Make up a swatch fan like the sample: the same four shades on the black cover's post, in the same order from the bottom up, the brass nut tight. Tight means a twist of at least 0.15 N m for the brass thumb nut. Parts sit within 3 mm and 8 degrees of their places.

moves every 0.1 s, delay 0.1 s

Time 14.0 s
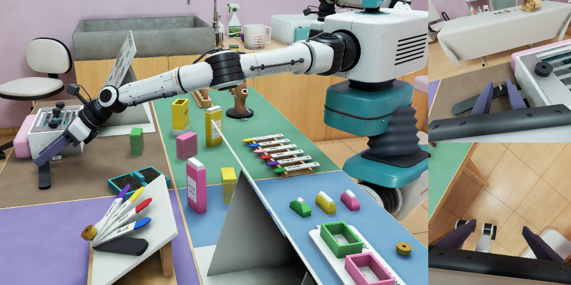C523 R605603676500600500576500565128e678547692 L380626511421561495494500600036e504563502

L499500500500500500500
hold
hold
hold
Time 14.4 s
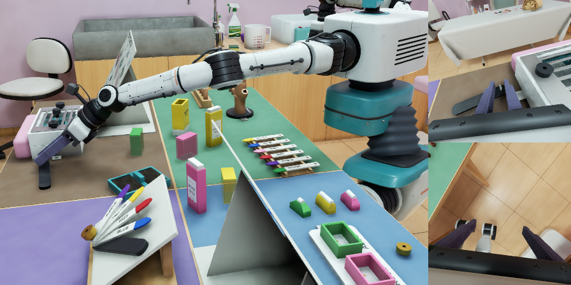C523 R605603676500600500576500565128e678547692 L380626511421562494493500600015e504563503

hold
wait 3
L501499500
L501497500
L500492500
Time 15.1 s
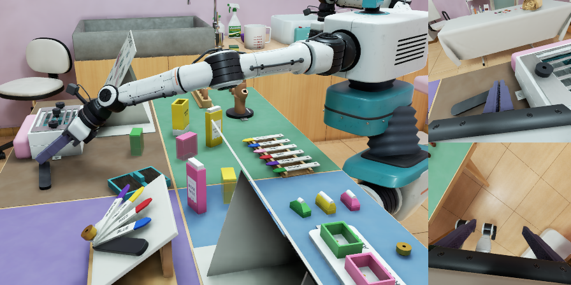C523 R605603676500600500576500565128e678547692 L380626511421562494493500600004e504563502

L500488501
L500487501
L500487500
L500491500
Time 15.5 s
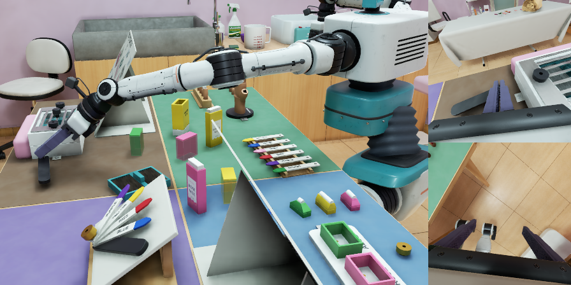C523 R605603676500600500576500565128e678547692 L380621511421562494493500600004e505562501

L500495500
hold
hold
hold
L500497500
